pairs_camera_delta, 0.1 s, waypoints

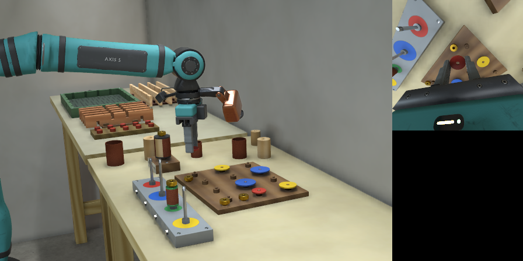R -12 42 1532, 6 97 24, 25 -25 94, 35. Camera 517, -5 -97 -24

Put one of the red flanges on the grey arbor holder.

position x=-65 y=+0 z=-39 rotation rx=-1.3 ry=-16.2 rz=-3.8 grip=-10
